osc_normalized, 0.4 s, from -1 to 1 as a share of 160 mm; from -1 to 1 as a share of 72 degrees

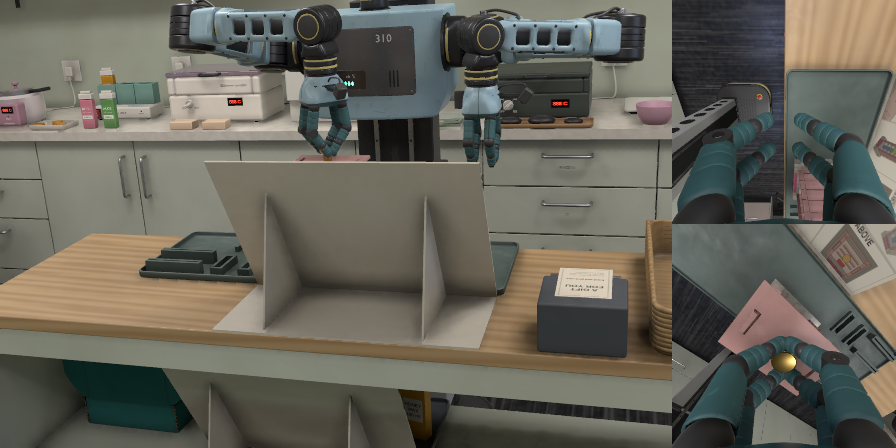R 423 -1 215, 0 0 -100, 68 -74 0, 0, tips 19 -3 130, 19 6 132, -19 5 130, -19 -4 131. L 334 270 176, 0 0 -100, 100 0 0, 19, tips 19 18 131, 19 -18 131, -19 -17 131, -19 17 131. Base. Camera 1896 513 555, -90 -31 -30, -30 95 -7

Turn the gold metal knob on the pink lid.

[0.004, -0.004, -0.004, -0.002, 0.001, -0.516, 0.99, 0.001, 0.025, -0.030, 0.000, -0.033, -0.054, 0.000, -0.030, -0.048, 0.000, 0.030, -0.052, 0.000, 0.000, 0.000, 0.000, 0.000, 0.000, 0.65, 0.000, 0.000, 0.000, 0.000, 0.000, 0.000, 0.000, 0.000, 0.000, 0.000, 0.000, 0.000, 0.000, 0.000, 0.000]
